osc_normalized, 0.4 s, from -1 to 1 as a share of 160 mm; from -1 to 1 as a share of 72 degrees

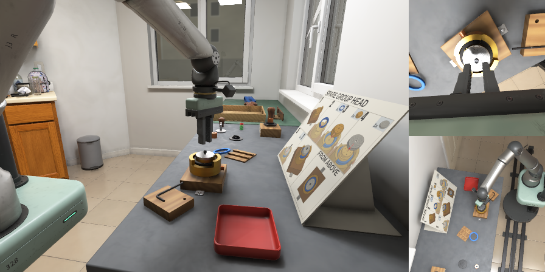R 426 343 135, 0 0 -100, -50 -87 0, 18. Base. Camera 541 -276 326, -18 94 -28, 98 19 0

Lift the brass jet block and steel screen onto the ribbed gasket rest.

[0.000, 0.005, -0.179, 0.000, 0.000, 0.000, 0.67, 0.000, 0.000, 0.000]
